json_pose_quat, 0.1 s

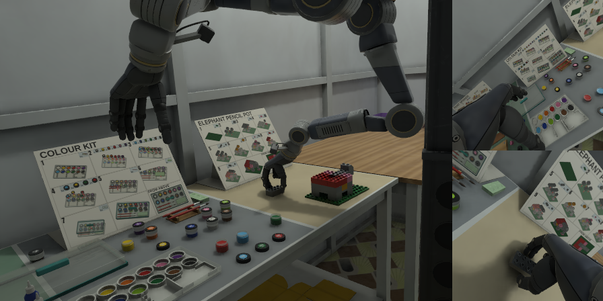R 402 -214 22, 0 0 -100, 95 -32 0, 44, tips 15 17 124, 24 76 125, 6 76 125, -10 40 66, -21 39 59. L 363 400 330, 0 0 -100, -95 30 0, 96, tips 15 12 123, 21 -106 124, 4 -106 125, -13 -107 122, -28 -104 102. Base. Camera -95 856 422, 53 -82 -21, -85 -52 -9
{"right": {"position": [0.402, -0.214, 0.022], "rotation": [0.002, -0.812, -0.584, 0.000], "gripper": 0.044, "thumb": [0.015, 0.017, 0.124], "index": [0.024, 0.076, 0.125], "middle": [0.006, 0.076, 0.125], "ring": [-0.010, 0.040, 0.066], "little": [-0.021, 0.039, 0.059]}, "left": {"position": [0.363, 0.400, 0.330], "rotation": [0.001, 0.593, -0.805, 0.000], "gripper": 0.096, "thumb": [0.015, 0.012, 0.123], "index": [0.021, -0.106, 0.124], "middle": [0.004, -0.106, 0.125], "ring": [-0.013, -0.107, 0.122], "little": [-0.028, -0.104, 0.102]}, "base": [0.000, 0.000, 0.000]}

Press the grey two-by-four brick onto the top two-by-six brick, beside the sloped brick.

{"right": {"position": [0.401, -0.214, 0.021], "index": [0.024, 0.077, 0.125], "little": [-0.021, 0.040, 0.059]}, "left": {"position": [0.362, 0.400, 0.330]}}
